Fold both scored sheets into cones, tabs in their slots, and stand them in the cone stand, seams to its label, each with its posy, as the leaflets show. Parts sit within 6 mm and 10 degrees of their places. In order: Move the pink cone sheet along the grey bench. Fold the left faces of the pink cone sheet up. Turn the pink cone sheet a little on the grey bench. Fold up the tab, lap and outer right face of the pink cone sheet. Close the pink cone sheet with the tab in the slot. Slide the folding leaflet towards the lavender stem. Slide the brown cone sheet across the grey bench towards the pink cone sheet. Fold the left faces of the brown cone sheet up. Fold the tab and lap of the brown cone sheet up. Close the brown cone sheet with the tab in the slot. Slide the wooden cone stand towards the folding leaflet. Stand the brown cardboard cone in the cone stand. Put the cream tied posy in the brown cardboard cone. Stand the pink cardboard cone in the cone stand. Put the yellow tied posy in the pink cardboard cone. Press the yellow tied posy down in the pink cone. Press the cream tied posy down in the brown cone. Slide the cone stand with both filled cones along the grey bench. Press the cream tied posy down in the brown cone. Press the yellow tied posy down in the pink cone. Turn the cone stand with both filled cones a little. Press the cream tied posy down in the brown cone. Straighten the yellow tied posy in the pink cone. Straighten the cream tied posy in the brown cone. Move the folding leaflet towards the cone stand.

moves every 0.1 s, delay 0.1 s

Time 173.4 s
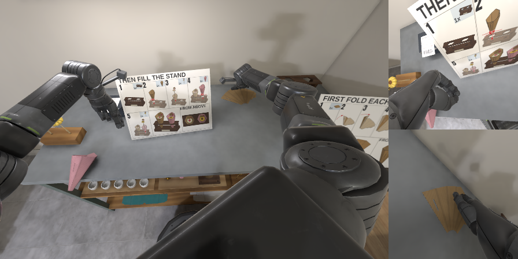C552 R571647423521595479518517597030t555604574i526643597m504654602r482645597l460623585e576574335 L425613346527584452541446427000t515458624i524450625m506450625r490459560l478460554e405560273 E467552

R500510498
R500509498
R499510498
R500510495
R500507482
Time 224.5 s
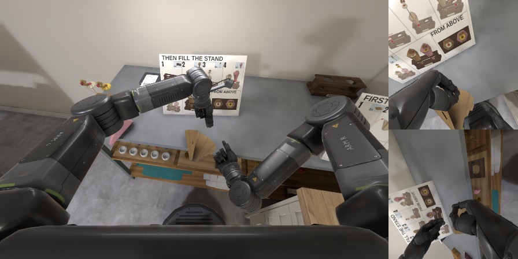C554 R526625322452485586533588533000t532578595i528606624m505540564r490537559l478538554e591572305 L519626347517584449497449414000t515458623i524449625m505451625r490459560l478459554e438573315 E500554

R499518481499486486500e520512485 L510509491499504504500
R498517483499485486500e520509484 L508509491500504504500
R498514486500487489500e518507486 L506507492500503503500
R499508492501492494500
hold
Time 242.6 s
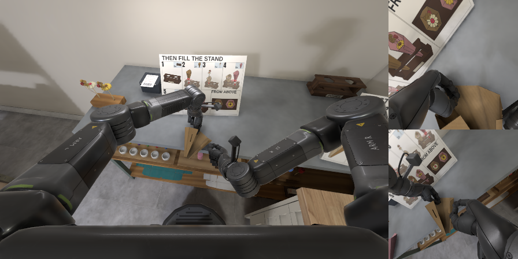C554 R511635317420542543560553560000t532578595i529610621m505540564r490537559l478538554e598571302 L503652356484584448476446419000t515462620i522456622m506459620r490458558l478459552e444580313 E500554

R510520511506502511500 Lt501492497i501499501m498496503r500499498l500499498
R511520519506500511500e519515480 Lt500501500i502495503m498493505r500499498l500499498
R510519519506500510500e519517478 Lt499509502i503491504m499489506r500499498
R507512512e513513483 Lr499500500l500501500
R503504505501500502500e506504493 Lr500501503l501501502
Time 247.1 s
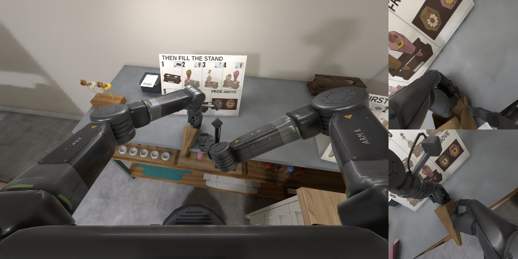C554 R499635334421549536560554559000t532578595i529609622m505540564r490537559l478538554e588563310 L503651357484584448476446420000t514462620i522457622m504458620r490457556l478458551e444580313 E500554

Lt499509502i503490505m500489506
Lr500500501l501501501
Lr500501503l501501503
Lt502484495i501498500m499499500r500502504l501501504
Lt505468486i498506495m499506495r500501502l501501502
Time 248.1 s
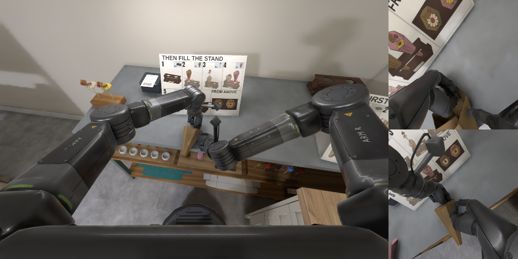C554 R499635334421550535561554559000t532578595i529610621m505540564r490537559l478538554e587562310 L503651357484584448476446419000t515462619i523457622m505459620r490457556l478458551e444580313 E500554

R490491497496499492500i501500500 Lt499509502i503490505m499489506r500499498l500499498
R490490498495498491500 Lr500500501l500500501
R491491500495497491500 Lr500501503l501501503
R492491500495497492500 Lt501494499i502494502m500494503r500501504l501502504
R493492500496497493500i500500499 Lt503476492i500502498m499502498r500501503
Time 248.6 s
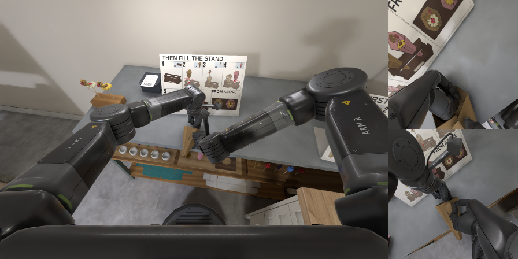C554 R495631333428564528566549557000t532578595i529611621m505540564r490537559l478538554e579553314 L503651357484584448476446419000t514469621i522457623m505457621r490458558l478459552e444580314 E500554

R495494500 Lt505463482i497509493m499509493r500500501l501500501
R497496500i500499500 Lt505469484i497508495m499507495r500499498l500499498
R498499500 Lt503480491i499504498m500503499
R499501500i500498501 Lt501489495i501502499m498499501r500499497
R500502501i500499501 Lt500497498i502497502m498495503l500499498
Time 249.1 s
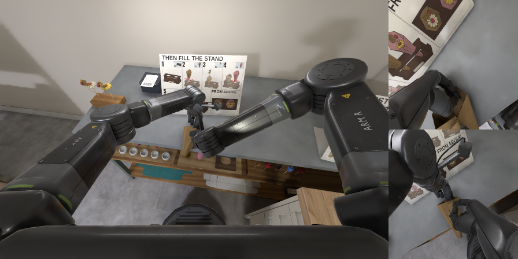C554 R494630333430567526567548557000t532578595i529610621m505540564r490537559l478538554e577551315 L503651357484584448476446419000t515461620i523457622m506458620r490457557l478459552e444580313 E500554

R500502500 Lt499505501i502492504m498491505r499499498
R500502500i499501500 Lt499508502i503490505m499489506
Lt499507502r500501501l501501501
Lr500501503l501501503
Lt501494499i502494502m500495503r500502504l501502504
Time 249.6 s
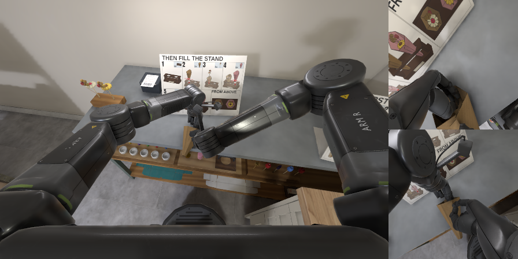C554 R494630334430567526567548557000t532578595i530609622m505540564r490537559l478538554e576551315 L503651357484584448476446419000t513470622i522457623m504456621r490458556l478459551e444580314 E500554

Ri498502499 Lt503476491i500502498m499503498r500501503
R500501500 Lt506463482i497510493m499510493r500500501l500500501
Lt505469484i497508495m499507495r500499498l500499498
Lt503480490i499505497m500503497
Lt502488494i501502499m498499500r500499497l500499498
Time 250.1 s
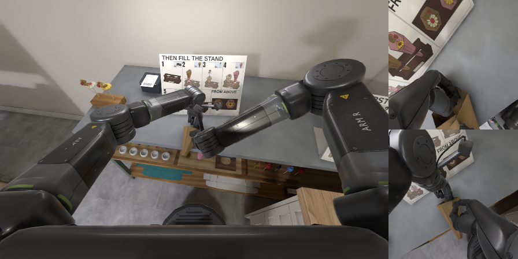C554 R494631334430567526567548557000t532578595i529609621m505540564r490537559l478538554e576551315 L503651357484584448476446419000t515461620i522456622m506458620r490458558l478459552e444580313 E500554

R500498499 Lt500496498i502497502m498495503l500499498
R500496498500498501500i499502499 Lt499505501i502492504m498491505r500499498l500499498
R498494498 Lt499509502i503490504m499489506r500499498
R497494498500499500500i501499500 Li503490504r500500501l501501501
R496496499 Lr500501503l501501503
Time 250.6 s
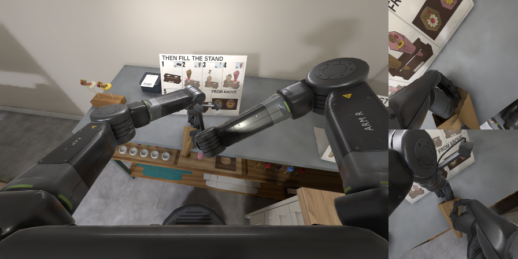C554 R493629333429566525566548558000t532578595i528611621m505540564r490537559l478538554e577550315 L503651357484584448476446419000t514469621i523456622m504457621r490457555l478458550e444580313 E500554

R497499501i501499501 Lt501494498i502495502m499494503r500502504l501501504
R499501502 Lt503476492i499503499m499502499r500501503l501501503
R500502501 Lt505463483i497510494m499509494r500500501l501500500
R500502500 Lt505469485i497508495m499507495r500499498l500499498
R500501500 Lt503479490i499505497m500503498
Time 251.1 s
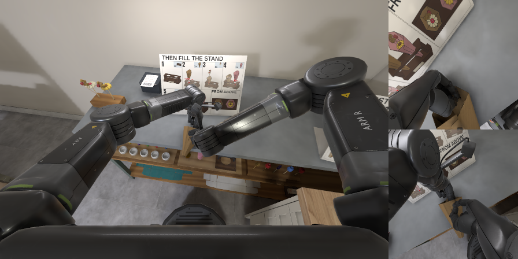C554 R492630334430566525566548558000t532578595i529610621m505540564r490537559l478538554e576550315 L503651356484584448476446419000t514461620i521456622m505458620r490458559l479459553e444580313 E500554

Lt502488494i501502499m498499500r500499497l500499498
Lt500496498i502497502m498495503l500499498
R500495496 Lt499505501i502492504m498491505r500499498
R502490492 Lt499508502i503490504m499489506r499499498
R508489487 Lr500500501l501501501
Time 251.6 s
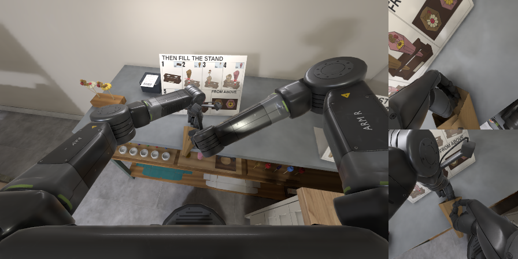C554 R493628332430567525566548558000t532578595i529610621m505540564r490537559l478538554e576550315 L503651356484584448476446420000t514466621i522457623m504457621r490456555l478457550e444580313 E500554

R515493484 Lr500501503l501502503
R523499480501501502500 Lt501494498i502495502m500494503r500502504l501502504
R525502479501501504500 Lt503477491i499503498m499502498
R517502485 Lt506464482i497510494m499509494l500500501
Lt505469485m499507496r500499498l500499498
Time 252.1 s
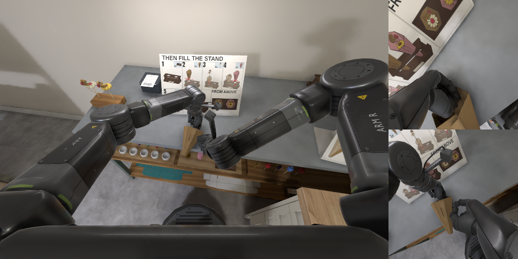C554 R502627324428564526565550558000t532578595i529610621m505540564r490537559l478538554e585550312 L503651356484584448476446419000t514462620i522456622m504458619r490458559l479460554e444580313 E500554

Lt503480490i499505497m500503498
Lt502488495i502502499m498499501r500499497l500499498
Lt500496498i503497502m498495503l500499498
R502498498 L499502498t499505501i502492504m498491505r500499498
R506496497 L500499499t499508502i503490505m499489506
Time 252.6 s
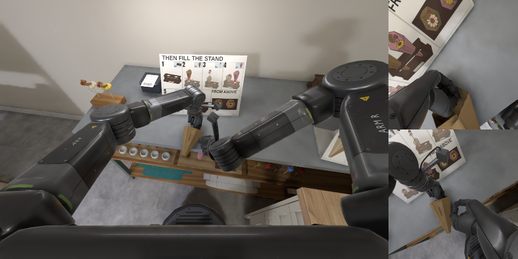C554 R502627323428564526565550558000t532578595i529610621m505540564r490537559l478538554e586550312 L503651356484584448476446420000t514463620i523456622m504458621r490457556l478458551e445580313 E500554

R510493496 L500495502r500500501l501501501
R512490495 L502491506r500501503l501501502
R514488494 L502482512t502486495i500502498m500503498r500502504l501501503
R517485493 L501471519t504470487i496513493m499514491r500501502e512480506
R517484493 L497465520t506464482i494518490m499518488r499500500l500499500
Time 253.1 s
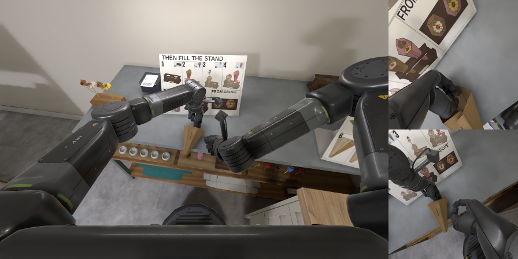C554 R509622321428564526565550558000t532578595i529610621m505540564r490537559l478538554e593546308 L503644361484584448476445420000t515458618i525455623m506454623r490458559l479459553e447575314 E500554

R514485493501500500500 L491466514t504476488i495510494m497512492r500499497l500499498
R510488494 L486469507t501484492i496506497m497508495
R508489496 L483470506t501492496i501506498m496504498l500499498
R506492497 L486477504t500501499i503503499m497500500r500499498l500499498
R503495498 L492488502t498509502i501497501m498496502r499499498
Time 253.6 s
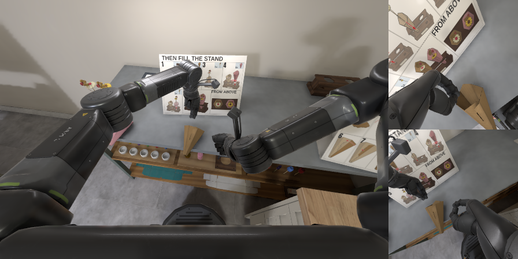C554 R515616319428564527565549558000t532578595i529610621m505540564r490537559l478538554e600541304 L498630367484584448476446420000t515457618i524453624m504454622r490457556l478458550e443568317 E500554

Lt499513503i501495502m501494503l500500499
R500499499 Lr500500502l501501502
Lt501490497i498506497m500505497r500501504l501502503
Lt504471488i495516492m499515491
Lt505465482i494518490m499518488r500500501l500500501
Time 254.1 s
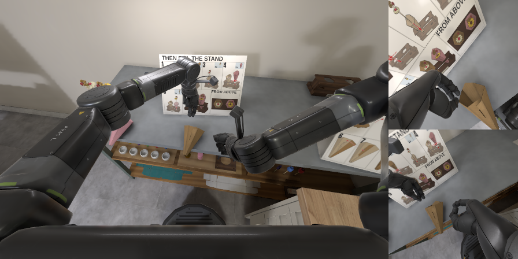C554 R515616319428564527565549558000t532578595i529610621m505540564r490537559l478538554e600541303 L497629367484584448476445420000t515458618i524454623m505454622r490458558l479459552e443567317 E500554

Lt504476487i495511494m498512492r500499498l500499499
R499499498 Lt502485492i496507497m497508495l500499498
Lt501492496i499505498m497504498r500499498
Lt499500500i500502500m497500501r500499498l500499498
Lt498509503i500497502m498496503r500499498
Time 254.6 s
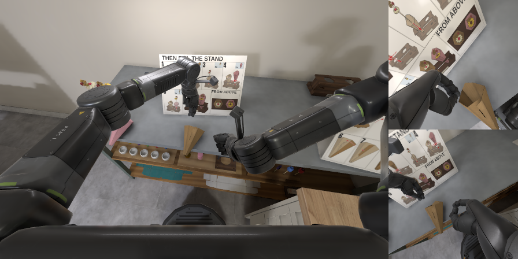C554 R515616318428564527565549558000t532578595i529610621m505540564r490537558l478538554e600541303 L497629367484584448476446420000t515457618i524453624m504454623r490456556l478458550e443567317 E500554

Lt499513503i501496502m501495503
Re503503499 Lt499510503r500501502l501501502
Re506511497 Lt500498500i499502499m500502499r500502504l501502504
Re512522494 Lt503478492i496512494m499511493
Re511524493 Lt505465482i494518490m498518488l500501501
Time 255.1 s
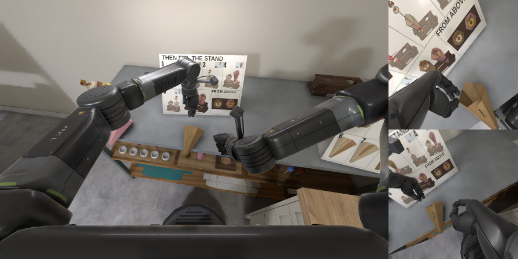C554 R515616318428564526565549558000t532578595i529610621m505540564r490537559l478538554e602545302 L497629367484584448476446420000t515461620i523453624m503454623r490458558l478459553e443567317 E500554

Re511522493 Lt505470483i495515491m500514490r500500499l500500499
Lt503482490i496511494m500508495r500499497l500499498
Lt501490495i498508497m499504498l500499498
Lt499498498i500504498m498501500r500499498l500499498
Lt498506501i501501500m499497502r499499498l500499498
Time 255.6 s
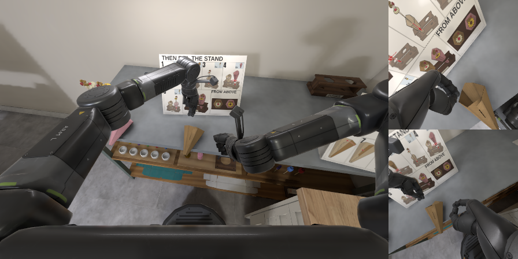C554 R515616318428564526565549558000t532578595i529610621m505540564r490537559l478538554e605551300 L497629367484584448476446420000t515455618i524452624m504456621r490457556l478458551e443567317 E500554

Lt498514504i502496502m501493505r499499498l500499498
Lm501493504r499500500l501500501
Lt498509503i500498501r500501503l501501503
R499499500499502501500 Lt502486495i497509496m499507495r500502504l501502504
R498498500498504504500 Lt504469486i494517492m499516490
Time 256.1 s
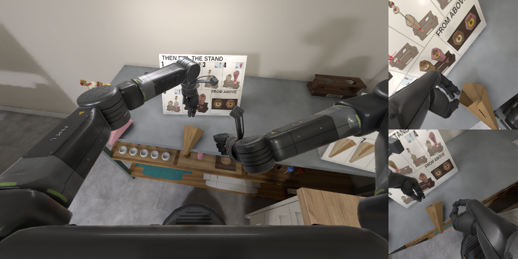C554 R515616318427563527565550558000t532578595i529610621m505540564r490537559l478538554e605551300 L497629367484584448476446420000t514465621i524451625m504451625r490458557l478459552e443567317 E500554

R496497501497507507500 Lt506465482i494518490m499517488r501500500l501500500
R495497502495510509500 Lt504476488i496512493m499511493r500499498l500499498
R495496503493513512500 Lt502485492i499510495m498508495
R495495505492516515500 Lt500493496i500505498m497504498r500499498l500499498
R495495506491518517500 Lt499500499i499499500m497500500r500499498l500499498
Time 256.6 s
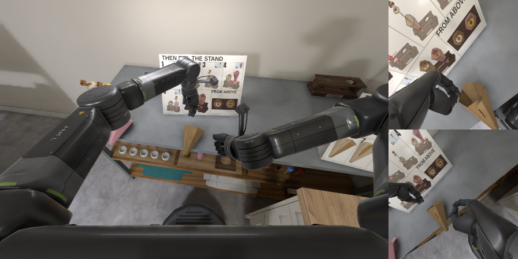C554 R513614321423553536564566539000t532578595i529610621m505540564r490537559l478538554e606554299 L497629367484584448476446420000t516457619i525454624m507454623r490457556l478458551e443567317 E500554

R495494507489521520500e507516492 Lt498509502i499495502m498496502r500499498
R497494508487524522500e508518490 Lt499512503i500495502m501495503
R499494509486527523500e509520489 Lt499510503r500501502l501501502
R500493510484529525500e509519488 Lt501496500i499504499m500502499r500502504l501502504
R503494511482531527500e510520485 Lt503476491i496513494m500512492
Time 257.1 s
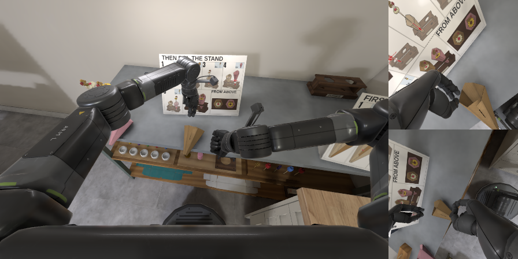C554 R512611326427534560540591497000t532578595i529610621m505540564r490537559l478538554e610563294 L497629367484584448476446420001t514466621i525449626m505450625r490458557l478459551e443567317 E500554

R506494513481534528500e511518485 Lt506464481i494519489m499518487r500500501
R509494513479536529500e511518483 Lt505470483i495515491m498515490r500499499l500499499
R511494513478537530500e511517482 Lt503480490i496510495m497510494r500499497l500499498
R514495514476538531500e513517479 Lt501488494i499507497m498506497
R517496513475539531500e512516479 Lt500496497i502505498m497502499r499499498l500499498
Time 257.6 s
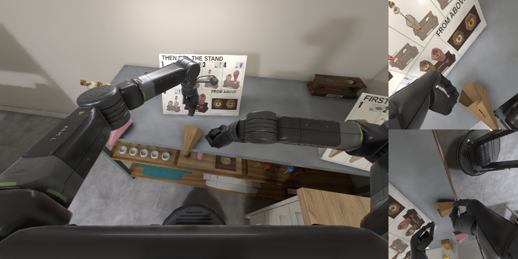C554 R519608334459531586475586456000t532578595i529610621m505540564r490537559l478538554e615572286 L497629367484584448476446420000t515457619i520451625m506454623r490457556l478459551e443567317 E500554

R519495512475539531500e512516477 Lt500504500i504501500m499498501r499499498l500499498
R521495511474540532500e512513476 Lt499512503i502496502m502494503r500499498
R522494511473540533500e513511475 Lr500500501l501500501
R523493510473539533500e512509476 Lt499507503i500498501m501497502r500501503l501501503
R524491509474538533500e511508475 Lt502485496i497509496m500508496r500502504l501502504
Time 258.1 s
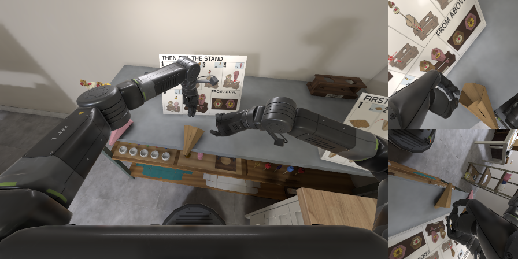C554 R531607340494559581410532470000t532578595i529610621m505540564r490537559l478538554e621578274 L497629367484584448476446420004t513467621i525448626m505449625r490457556l478458551e443567317 E500554

R525489509474538533500e511506475 Lt505469486i495517491m499516490
R526487508475536533500e510504475 Lt506465482i494518490m498517488r500501500l501500500
R526486509475535533500e510502476 Lt504475486i497514492m498512491r500499497l500499498
R526483508477532533500e509500477 Lt503483492i500511495m498508495
R526480509478531532500e509498479 Lt501492496i500506498m497504498l500499498
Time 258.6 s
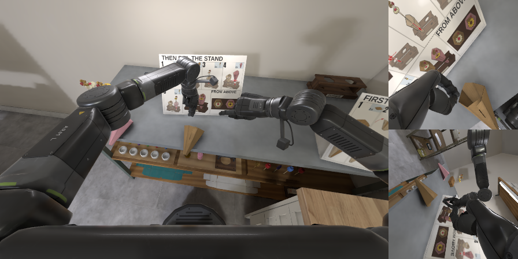C554 R545602344492586550408474530000t532578595i529610621m505540564r490537559l478538554e626580262 L497629367484584448476446420000t516457619i524454624m507454623r490457556l478459551e443567317 E500554

R525479508480528531500e508497480 Lt500500499i499500500m497500500r500499498l500499498
R525477508482527531500e507496481 Lt499508502i499496502m498497502r500499498
R525476508483525529500e507495482 Lt499511503i500495502m501495503r500499499
R524475508485522528500e506495485 Li500497501r500501502l501501502
R522475507487519526500e505494487 Lt501496498i499504498m500503498r500502504l501502504
